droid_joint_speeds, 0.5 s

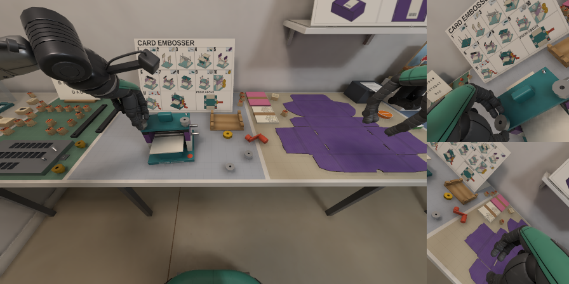R joints 109 99 -65 129 -84 79 -160, 421 -339 214, 0 0 -100, 98 20 0, 24, tips 15 27 125, 23 66 126, 6 67 126, -10 41 66, -21 39 59. L joints 122 64 -93 125 69 -84 71, 514 199 148, -1 0 -100, -99 -17 1, 27, tips 14 -26 124, 24 -69 125, 6 -68 126, -10 -40 66, -21 -39 60. Torso joints 152. Base. Head 0 32. Camera 196 -1 391, 70 0 -72, 0 -100 0

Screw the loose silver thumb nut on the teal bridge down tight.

[0.00, 0.00, 0.00, 0.00, 0.00, 0.00, 0.00, 0.75, 0.000, 0.000, 0.000, 0.000, 0.000, 0.000, 0.000, 0.000, 0.000, 0.000, 0.000, 0.000, 0.000, 0.000, 0.000, -0.01, 0.00, 0.00, 0.00, -0.01, 0.00, 0.01, 0.78, 0.002, -0.009, 0.000, 0.000, 0.008, 0.000, 0.000, 0.012, 0.000, 0.000, 0.000, 0.000, 0.000, 0.000, 0.000, 0.000, 0.000, 0.000, 0.000, 0.00, 0.00]
